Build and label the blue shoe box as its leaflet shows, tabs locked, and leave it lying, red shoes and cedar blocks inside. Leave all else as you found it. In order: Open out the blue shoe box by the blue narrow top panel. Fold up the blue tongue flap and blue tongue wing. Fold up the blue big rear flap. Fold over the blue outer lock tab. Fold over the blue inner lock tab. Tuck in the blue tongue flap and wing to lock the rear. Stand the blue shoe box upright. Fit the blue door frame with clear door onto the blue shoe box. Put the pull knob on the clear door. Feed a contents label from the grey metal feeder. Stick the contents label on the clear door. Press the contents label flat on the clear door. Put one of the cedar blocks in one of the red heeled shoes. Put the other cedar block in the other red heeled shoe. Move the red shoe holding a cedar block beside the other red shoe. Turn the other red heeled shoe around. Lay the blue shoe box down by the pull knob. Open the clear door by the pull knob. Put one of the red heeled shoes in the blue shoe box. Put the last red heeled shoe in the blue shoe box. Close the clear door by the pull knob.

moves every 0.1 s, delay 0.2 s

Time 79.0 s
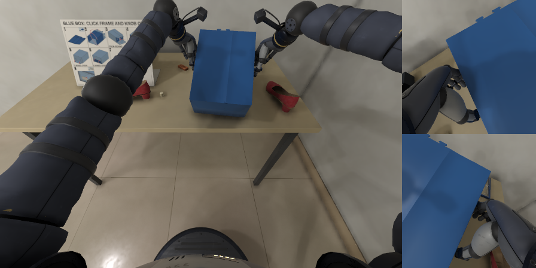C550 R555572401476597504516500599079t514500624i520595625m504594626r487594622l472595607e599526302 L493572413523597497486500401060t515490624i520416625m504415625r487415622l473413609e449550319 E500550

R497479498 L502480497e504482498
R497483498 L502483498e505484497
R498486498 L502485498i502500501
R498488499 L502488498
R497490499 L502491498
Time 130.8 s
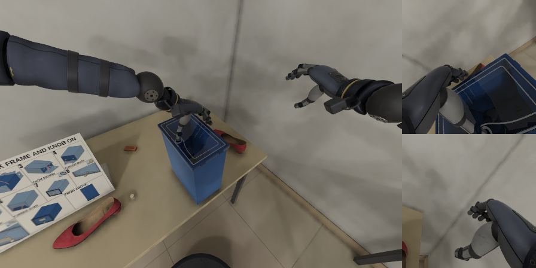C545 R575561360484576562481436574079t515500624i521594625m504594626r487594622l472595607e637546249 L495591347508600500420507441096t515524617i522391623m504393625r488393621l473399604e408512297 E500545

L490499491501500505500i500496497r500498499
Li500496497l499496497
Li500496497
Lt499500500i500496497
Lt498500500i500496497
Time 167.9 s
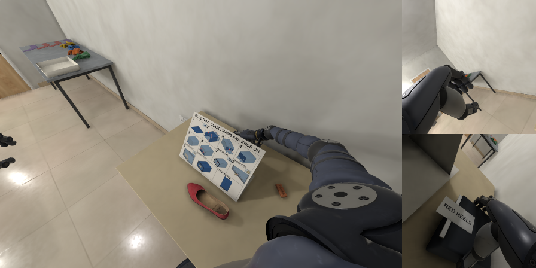C545 R565678404500599511423493563096t513463606i522626612m504624613r488623611l472612597e594590319 L374577311486576563516565425030t515475625i521430625m504431625r488430621l472428609e369551184 E473545

hold
Rt501501501i499492505m500497503r500495504l500490507
Rt502501501i499485510m500489508r500487509l500489507
Ri500486509m500489508r500487508
Ri500493505m500488508r500486506
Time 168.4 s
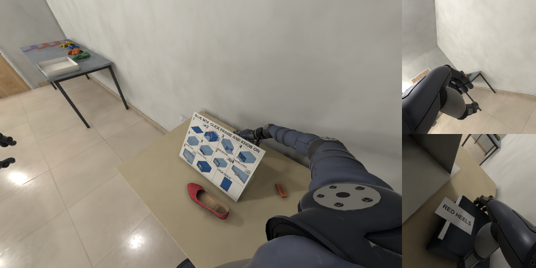C545 R565677404501600510423495564096t513463605i521624613m504624613r488623612l472610598e593589320 L374577311486576563516565425030t515475625i521430625m504431625r488430621l472428609e369551184 E473545

R501501499500500499500i500500499m500489506r500500499l500501500
Ri500498500m500496502r500498500l500503499
Rt500508506i500487505m500500499r500498501
Rt501515511i500483507m500496499r500496501
Rt501521513i500480507m500493500r500495502
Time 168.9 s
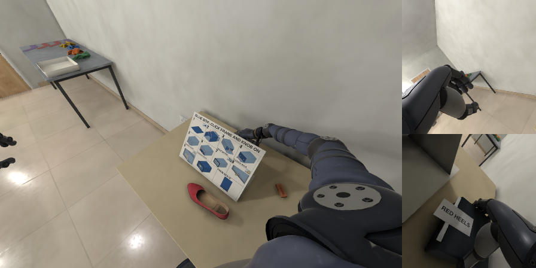C545 R565677404501599510423494563096t515463605i521617618m504612623r488614618l472603603e594589320 L374578311486576563516565425030t515475625i521430625m504431625r488430621l472428609e369551184 E473545

R502503499t501514507i500485506r500495502
Rt499500498i500488504m500496500r500495502
Rt498495497m500496501r500494502
Rt497495497i500486505
R503502499t499495496i501490504m500497501
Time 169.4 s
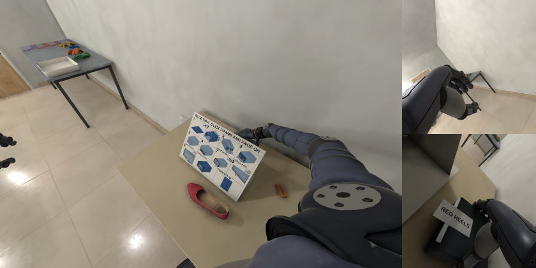C545 R564676405501599511423494564096t517477616i521613620m504611622r487612619l472604602e594589320 L374578311486576563516565425030t515475625i521430625m504431625r488430621l472428609e369551184 E473545

R504499499t500494495i501492503m500498500r501495502
R504496498
R504492498i500494502m500499500r500497501
R504489497t501506504i500494503m499500500r500498501
R504490497t501506504i500493503m500499500
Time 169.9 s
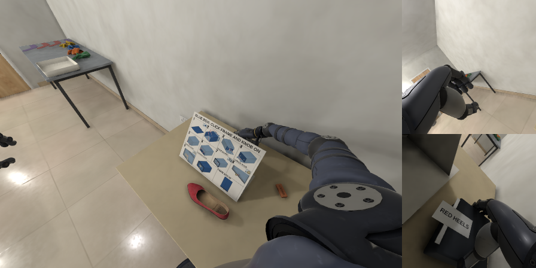C545 R564676404502600510423495564096t514466608i521611621m504610622r488610620l472604602e594588320 L374578311486576563516564425030t515475625i521430625m504431625r488430621l472428609e369551183 E473545

Rt500506504i500492503
Rt500504503r500496501
Rt500504503i499491503m500497501
Rt500504502
Rt501503500i499493502m500498500r500498500l500501499
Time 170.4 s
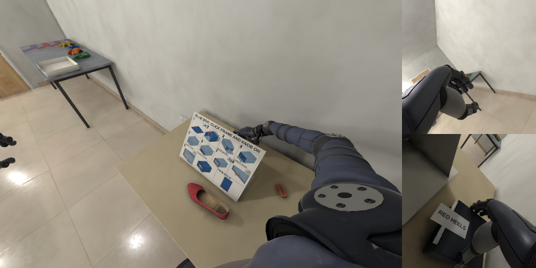C545 R564673404502600510423495564096t515473614i522610622m504611622r488610620l472604602e596586320 L374578311486576563516565425030t515475625i521430625m504431625r488430621l472428609e369551184 E473545

Rt500498497i500502498m500505497r500505497l499507495
Rt500492495i500512492m500513492r500513492l498514489
Rt499489493i500515489m500516489r500516489l498517486
Ri500514489
Ri500508494r500507494
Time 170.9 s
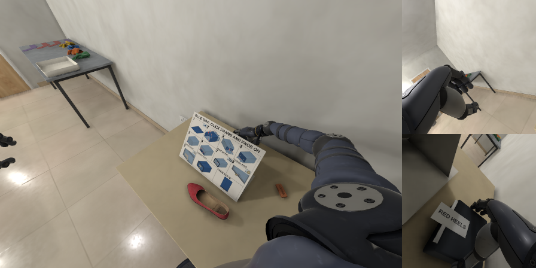C545 R565673404502599510423495564096t515474615i521614619m504616619r487615617l472609599e596586319 L374578311486576563516565425030t515475625i521430625m504431625r488430621l472428609e369551184 E473545

Ri500503498l499503496
R499500501
L500500499
R501500500
R501500499 L500500500
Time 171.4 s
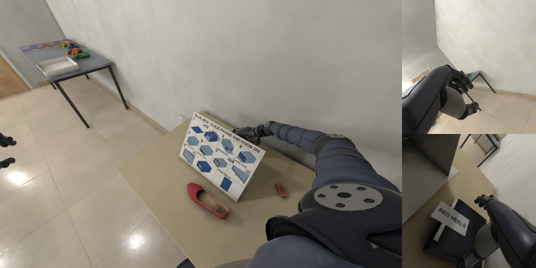C545 R565673404502599510423495564096t515466609i521627609m504627610r487628607l470621588e596586319 L374578311486576563516565425030t515475625i521430625m504431625r488430621l472428609e369551184 E473545

hold
hold
R500484500
R500471500
R501478500
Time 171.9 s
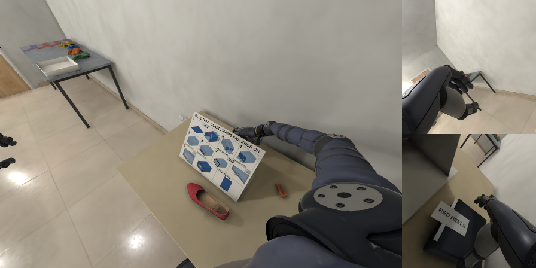C545 R565673404502599510423495564096t515466609i521627609m504628610r487628607l471620589e596586319 L374578311486576563516565425030t515475625i521430625m504431625r488430621l472428609e369551184 E473545

hold
R500500500
L500500501
hold
Rt501502502i499497503m500492503r500498501
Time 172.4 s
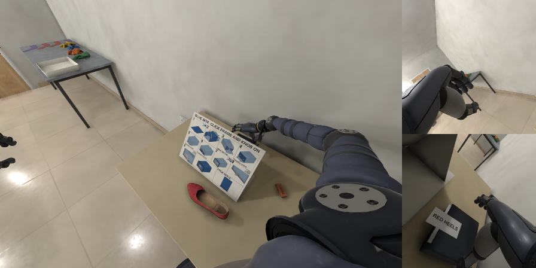C545 R565665404502599510423495564096t515466609i521627609m504628610r487628607l471620589e600580319 L374578311486576563516565425030t515475625i521430625m504431625r488430621l472428609e369551184 E473545

Rt501508507i497491508m500461506r499480507l500495505
Rt502515511i495484512m501430488r500434500l503461517
Rt500518511i495482510m502433469r502422474l507428500
Rt500514508m502459464r503443455l507429467
Ri499493503r502477465l505462455
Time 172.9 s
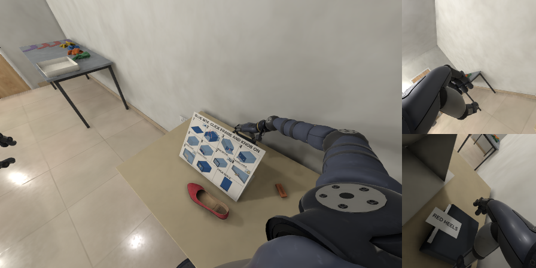C545 R565665404502599510423495564096t516474615i518619617m504585615r486599615l471608599e600580319 L374578311486576563516565425030t515475625i521430625m504431625r488430621l472428609e369551184 E473545

Rm500496491r501495485
Rm500499494r501499496l500500490
R500499500500499500500t499504501i499496501r501499495l500500497
R499498497498492498500t499512501i499489501
R499497495496486496500i500488501
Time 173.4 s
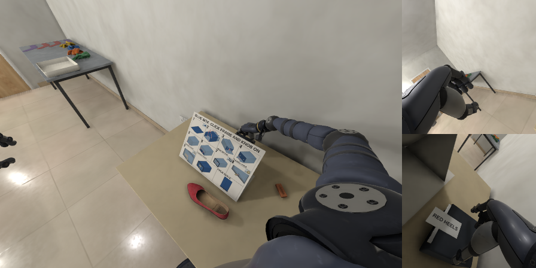C545 R565665404502599510423495564072t516488623i515605624m506544577r490541571l479539561e600580319 L374578311486576563516565425030t515475625i521430625m504431625r488430621l472428609e369551184 E473545

R498496494496483495500t500513500i500488500
R498496494496483495500t500512500i500488500
R498496493496483495500t500513500i500488500
R498496493497483495500t500513500i500488500
R498497493497483494500t500511500i500489500
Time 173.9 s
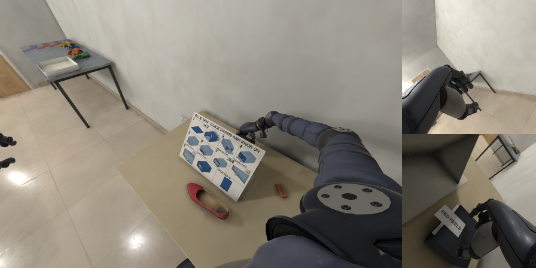C545 R565663401507600505410504543046t515505624i515587625m506544575r490540567l478539560e597581321 L374578311486576563516565425030t515475625i521430625m504431625r488430621l472428609e369551184 E473545

R499497493498483494500t500508500i500495500
R498497492498483494500t500502500i500496500e493495507
R498498492498483494500t500502500e493494507
R498498492499483494500t500502499i500495499m500500499r500501499
R498499491499483493500t501513498i502486497m500500497r500500497l501501498
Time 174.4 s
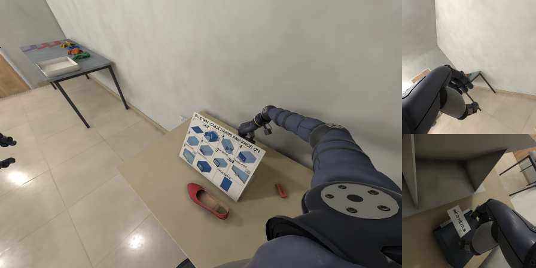C545 R564662397516599504402515512024t515520624i515574625m506544575r490540567l478539560e593580325 L374578311486576563516565425030t515475625i521430625m504431625r488430621l472428609e369551184 E473545

R498500491499483493500t500503500i500496500m500499500r500500499l501500500
R498501492500483494500t500498501i499505501m500500501r500500501
R498501492501483494500l500500501
R498502491501483494500
R499503491501483494500
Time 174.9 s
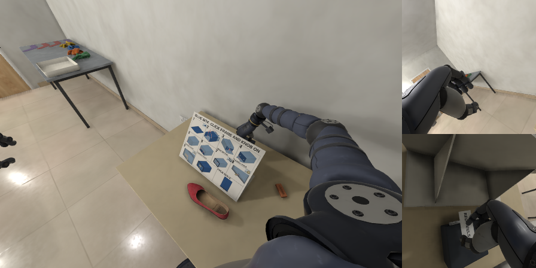C545 R563661393526596510406527479015t515525624i515568625m506543574r491540565l479539559e591578327 L374577311486576563516565425030t515475625i521430625m504431625r488430621l472428609e369551184 E473545

R499503491501483494500t500499500
R499503491502483494500
R499504492503483494500
R499504492503483495500
R499504491503483495500
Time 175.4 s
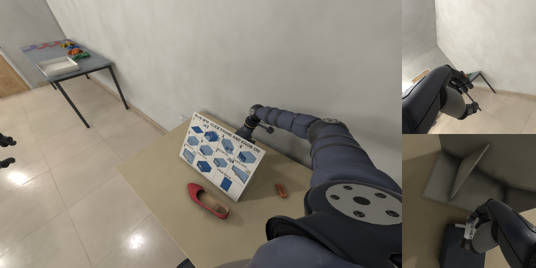C545 R563662389532592522422539451021t515522624i515572625m506544574r491540566l479539560e591577327 L374577311486576563516565425030t515475625i521430625m504431625r488430621l472428609e369551184 E473545

R499504491503483495500
R499504492503484495500e504495498
R500502495502491497500
R500500498501497499500
hold
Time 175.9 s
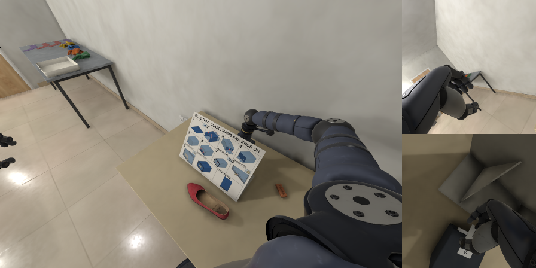C545 R562665385531587538445549432022t515521624i515572625m506544574r491540566l479539560e594576326 L374578311486576563516565425030t515475625i521430625m504431625r488430621l472428609e369551184 E473545

hold
R499507500501501499500
R497514501503501498500
R493514503503500498500
R490510506
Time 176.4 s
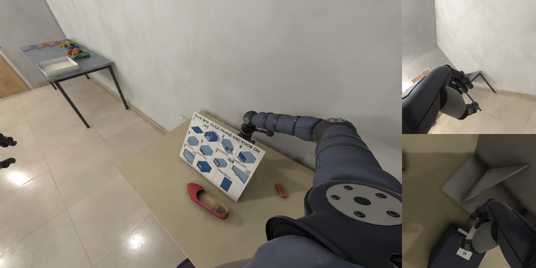C545 R562666385531586540448551432022t515521624i515572625m506544574r491540566l479539560e594576326 L374578311486576563516565425030t515475625i521430625m504431625r488430621l472428609e369551184 E473545

R488506507501500499500
R488502508
R489500508
R491500507
R495500504
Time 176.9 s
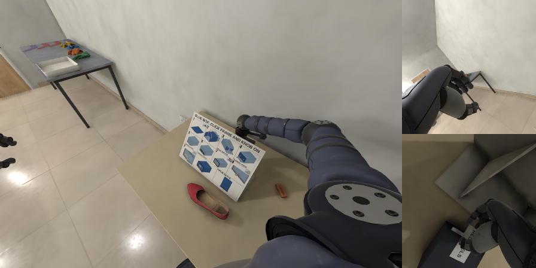C545 R557671388534584543449555433022t515521624i515572625m506544574r491540566l479539560e588580328 L374578311486576563516565425030t515475625i521430625m504431625r488430621l472428609e369551184 E473545

R497499502
R499499501
hold
hold
Rt500506500i500495500
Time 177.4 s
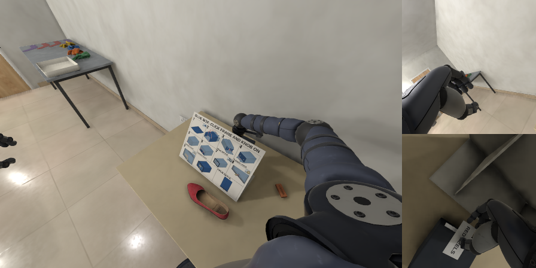C545 R554671390533584543449555433022t515521624i515572625m506544574r491540566l479539560e585581329 L374578311486576563516565425030t515475625i521430625m504431625r488430621l472428609e369551184 E473545

hold
R500500500i500495500
Rt500505500i500495500
Rt500504500i500495500
Rt500504500i500495500
Rt500504500i501495500
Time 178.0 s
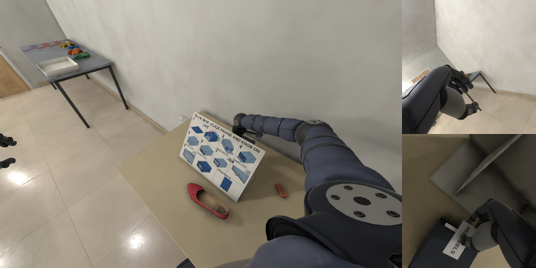C545 R554671390533584543449555433011t515529625i515566626m506544574r491540566l479539560e585581329 L374578311486576563516565425030t515475625i521430625m504431625r488430621l472428609e369551184 E473545

Rt500505500i501495500
Rt500505500i501495500
Rt500505500i500495500
Rt500505500i500495500
Rt500503500i501494500
